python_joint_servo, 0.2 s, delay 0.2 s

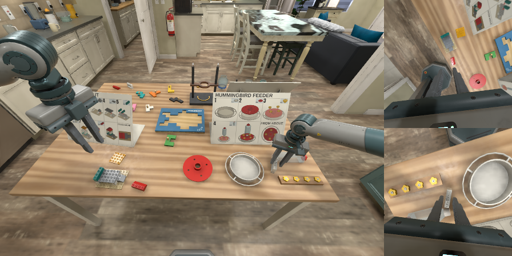R joints 72 63 -95 101 -102 72 65, 551 -423 55, 0 0 -100, 42 91 0, 30. L joints 105 63 -88 133 -74 97 -42, 431 302 348, 0 0 -100, 92 -38 1, 30. Torso joints 763. Base. Head 0 45. Camera 136 0 710, 71 0 -71, 0 -100 0
right.servo_j([1.265, 1.092, -1.653, 1.756, -1.782, 1.250, 1.135])
right.gripper.move(0.030)
left.servo_j([1.838, 1.100, -1.529, 2.313, -1.297, 1.688, -0.730])
left.gripper.move(0.030)
torso.move(0.763)
base.move(0.000, 0.000, 0.000)
head.move(0.001, 0.781)

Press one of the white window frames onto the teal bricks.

right.servo_j([1.203, 1.065, -1.664, 1.706, -1.818, 1.186, 1.128])
